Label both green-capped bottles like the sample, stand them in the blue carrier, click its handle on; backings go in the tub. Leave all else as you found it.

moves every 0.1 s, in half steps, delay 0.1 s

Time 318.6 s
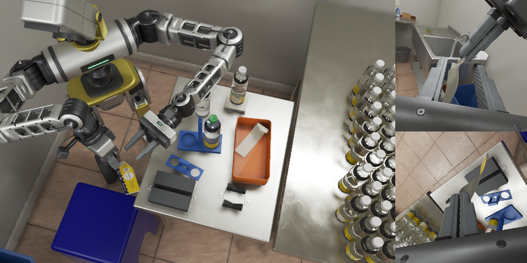C565 R445754342531591472432542560001e360729360 L455753351433500426426497567036e530756453

hold
hold
hold
hold
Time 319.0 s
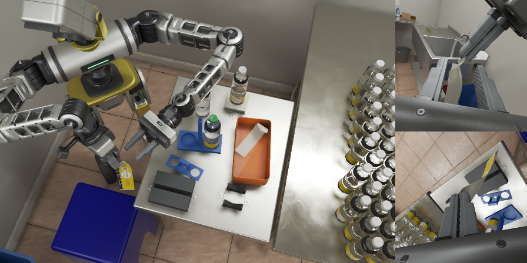C565 R445754342531591472432542560001e360729360 L455753351433500426426497567036e530756453

hold
hold
hold
hold
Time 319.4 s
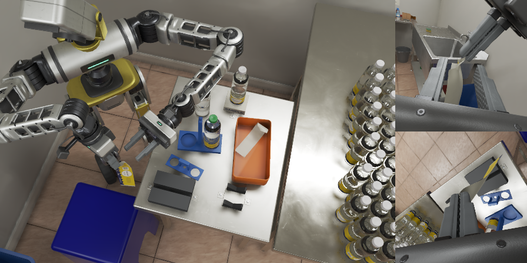C565 R445754342531591472432542560001e360729360 L455753351433500426426497567036e530756453

hold
hold
hold
hold
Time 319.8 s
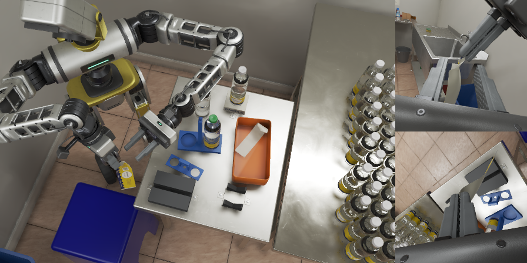C565 R445754342531591472432542560001e360729360 L455753351433500426426497567036e530756453

hold
hold
hold
hold
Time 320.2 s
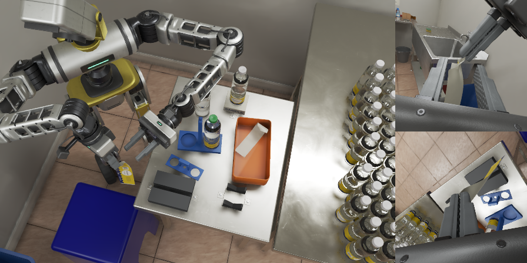C565 R445754342531591472432542560001e360729360 L455753351433500426426497567036e530756453

hold
hold
hold
hold
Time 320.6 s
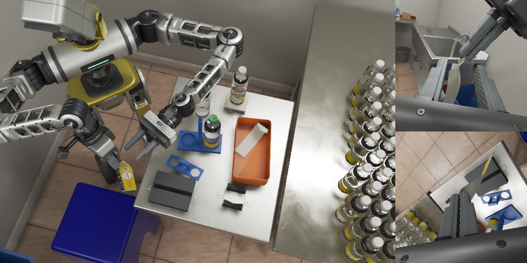C565 R445754342531591472432542560001e360729360 L455753351433500426426497567036e530756453

hold
hold
hold
hold
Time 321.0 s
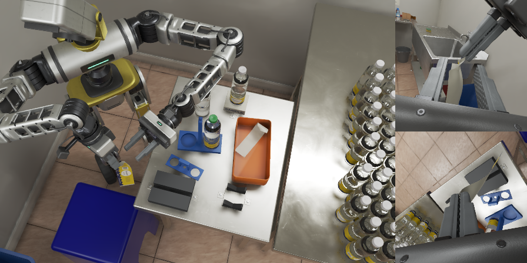C565 R445754342531591472432542560001e360729360 L455753351433500426426497567036e530756453

hold
hold
hold
hold
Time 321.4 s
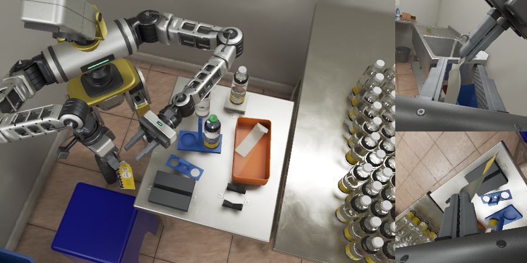C565 R445754342531591472432542560001e360729360 L455753351433500426426497567036e530756453

hold
hold
hold
hold
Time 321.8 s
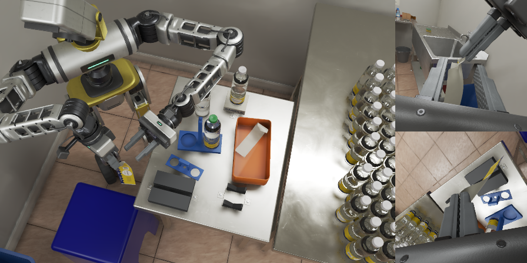C565 R445754342531591472432542560001e360729360 L455753351433500426426497567036e530756453

hold
hold
hold
hold
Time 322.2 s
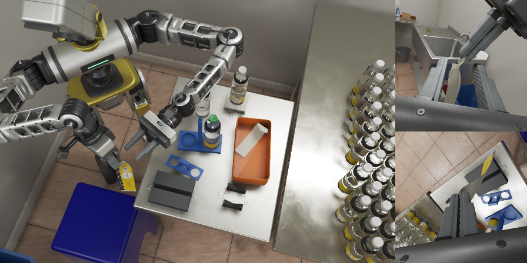C565 R445754342531591472432542560001e360729360 L455753351433500426426497567036e530756453

hold
hold
hold
hold
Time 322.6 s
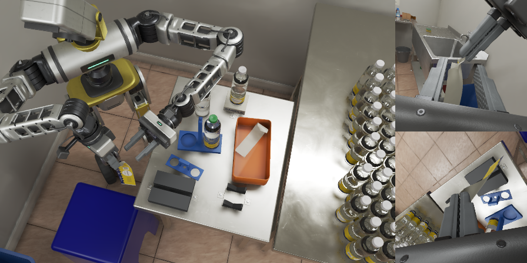C565 R445754342531591472432542560001e360729360 L455753351433500426426497567036e530756453

hold
hold
hold
hold
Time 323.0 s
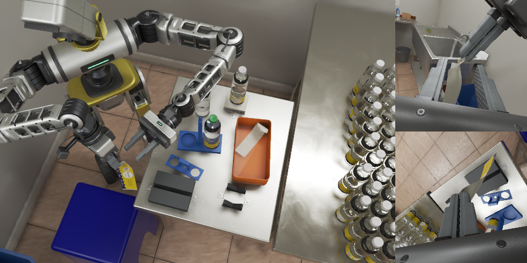C565 R445754342531591472432542560001e360729360 L455753351433500426426497567036e530756453

hold
hold
hold
hold
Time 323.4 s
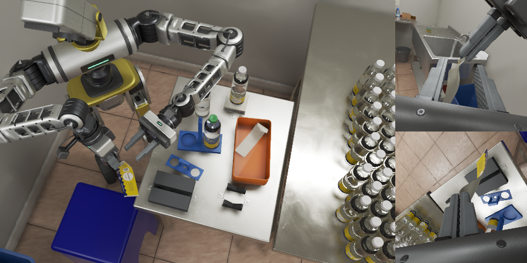C565 R445754342531591472432542560001e360729360 L455753351433500426426497567036e530756453

hold
hold
hold
hold
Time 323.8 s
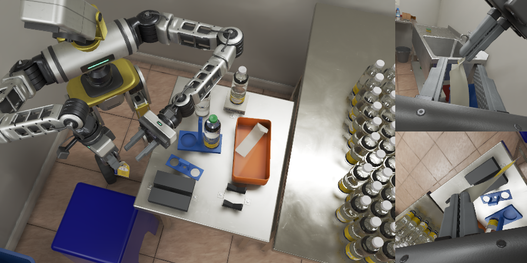C565 R445754342531591472432542560001e360729360 L455753351433500426426497567036e530756453

hold
hold
hold
hold
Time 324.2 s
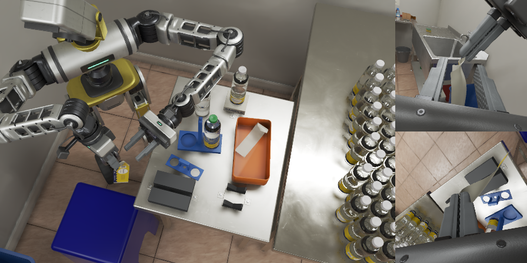C565 R445754342531591472432542560001e360729360 L455753351433500426426497567036e530756453

hold
hold
hold
hold
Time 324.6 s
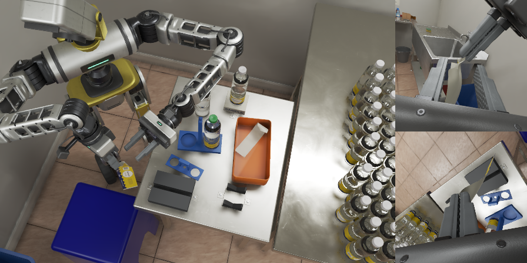C565 R445754342531591472432542560001e360729360 L455753351433500426426497567036e530756453

hold
hold
hold
hold
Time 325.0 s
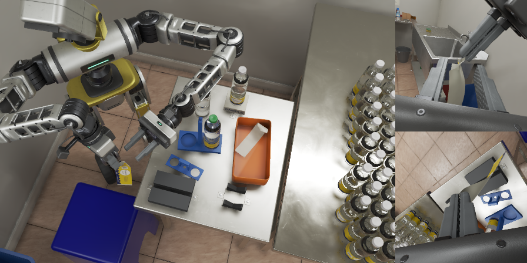C565 R445754342531591472432542560001e360729360 L455753351433500426426497567036e530756453

hold
hold
hold
hold
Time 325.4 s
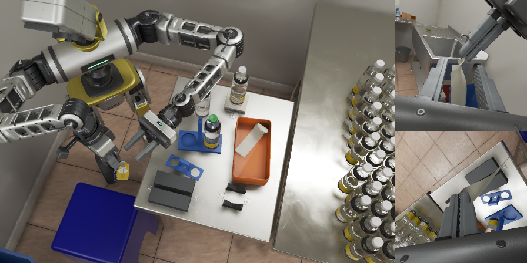C565 R445754342531591472432542560001e360729360 L455753351433500426426497567036e530756453

hold
hold
hold
hold
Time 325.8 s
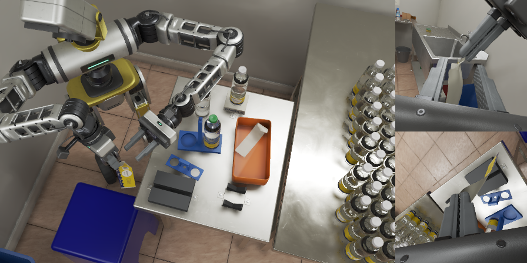C565 R445754342531591472432542560001e360729360 L455753351433500426426497567036e530756453

hold
hold
hold
hold
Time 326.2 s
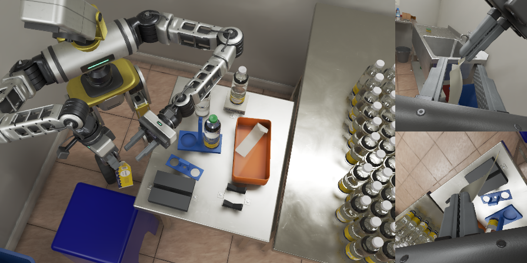C565 R445754342531591472432542560001e360729360 L455753351433500426426497567036e530756453

hold
hold
hold
hold
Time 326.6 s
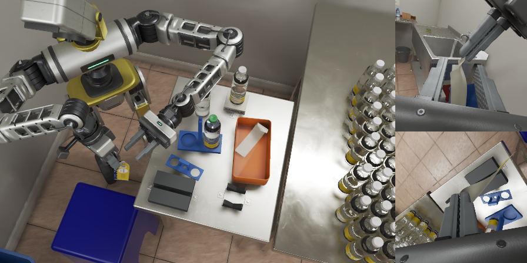C565 R445754342531591472432542560001e360729360 L455753351433500426426497567036e530756453

hold
hold
hold
hold
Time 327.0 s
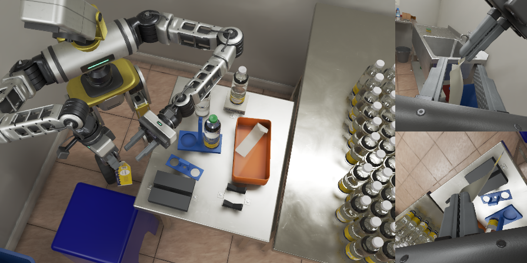C565 R445754342531591472432542560001e360729360 L455753351433500426426497567036e530756453

hold
hold
hold
hold
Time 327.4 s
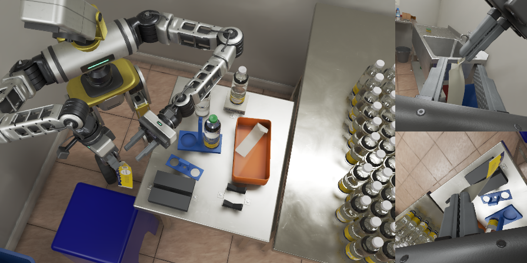C565 R445754342531591472432542560001e360729360 L455753351433500426426497567036e530756453

hold
hold
hold
hold
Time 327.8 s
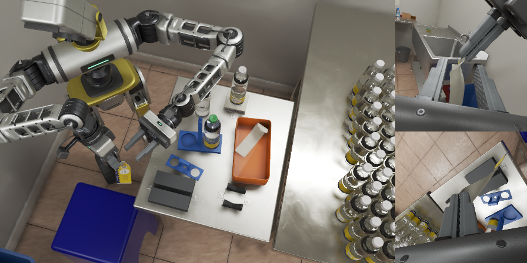C565 R445754342531591472432542560001e360729360 L455753351433500426426497567036e530756453

hold
R500500500500492500500 L498500500
R500500500500480500500 L496500501
R500500500500468500500 L492502501500500498500
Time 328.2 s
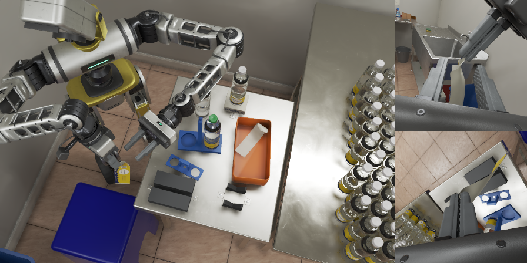C565 R445754343533591474428542555001e359730359 L454753351433500426426497567036e530756453

R500500500500462500500 L490502503
R500500498500458500500 L489502506
R500500500500456500500 L489502506
R500500500500456500500 L490504503498500498500
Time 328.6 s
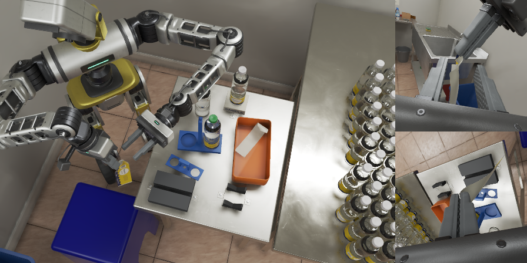C565 R445754342539591485415542531001e358734357 L452753352433500426426497567036e530755452

R500500500500456500500 L490504503
R500500500500456500500e503510495 L488502504
R500502500500456500500 L488502504
R500500500500456500500 L490502503
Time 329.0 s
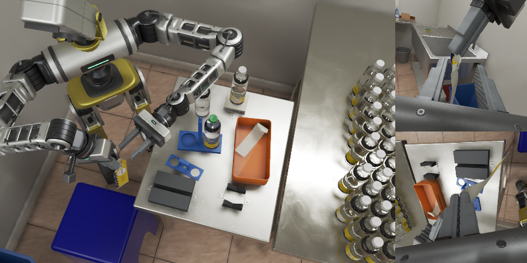C565 R445754342542591499409542502001e359737356 L450754353433500426426499567036e530755451

R500500500500456500500 L490502503498500498500
R500500500500456500500 L490502503
R500500500500458500500 L491502505
R500500500500458500500 L492502503
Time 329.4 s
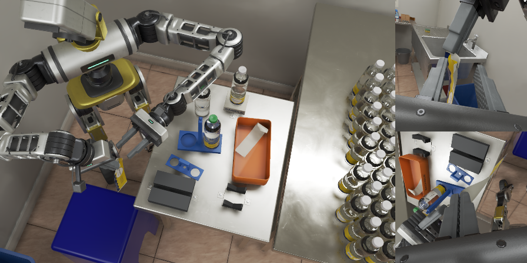C565 R445754342541591511412542476001e362739355 L448754353433500426426500567036e530756451

R500500502500458500500e524498500 L494502503
R500502500500464500500
R500500500500474500500
hold
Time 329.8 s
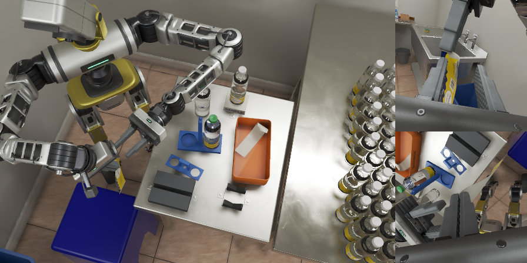C565 R445754342536591522422542453001e367740355 L447755354433500426426500567036e529755451

hold
R500500500498500500500
hold
R500500500500500500500
